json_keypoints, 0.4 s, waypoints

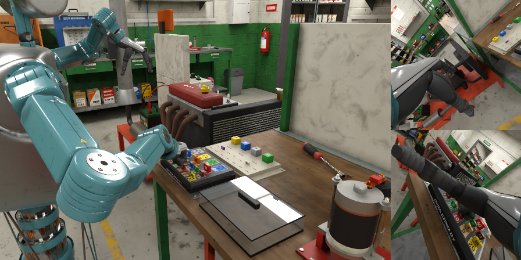R 423 -218 30, 19 14 -97, 79 56 24, 23, tips 122 2 32, 20 42 64, 5 38 66. L 443 186 288, 0 0 -100, -100 0 0, 96, tips 15 12 123, 21 -106 124, 4 -106 125. Base. Camera 72 -958 480, 45 82 -36, 87 -49 -2
{"right": {"points": [400.1, -234.3, 146.7, 406.5, -229.7, 25.1, 440.4, -205.9, 35.3], "thumb": [122.4, 2.2, 32.2], "index": [20.2, 41.5, 63.6], "middle": [4.6, 38.1, 65.6]}, "left": {"points": [442.6, 186.4, 408.5, 384.6, 186.3, 288.5, 500.6, 186.4, 288.5], "thumb": [15.2, 12.0, 123.1], "index": [21.2, -105.7, 124.2], "middle": [4.1, -106.2, 125.3]}, "base": [0.0, 0.0, 0.000]}

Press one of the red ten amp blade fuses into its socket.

{"right": {"points": [396.9, -238.3, 128.5, 403.2, -233.7, 6.9, 437.1, -209.9, 17.0], "thumb": [121.9, 0.2, 31.9], "index": [20.2, 41.5, 63.5], "middle": [4.7, 37.6, 66.3]}, "left": {"points": [442.7, 186.6, 408.1, 384.6, 186.5, 288.2, 500.6, 186.7, 288.1]}, "base": [-0.1, 0.2, 0.000]}
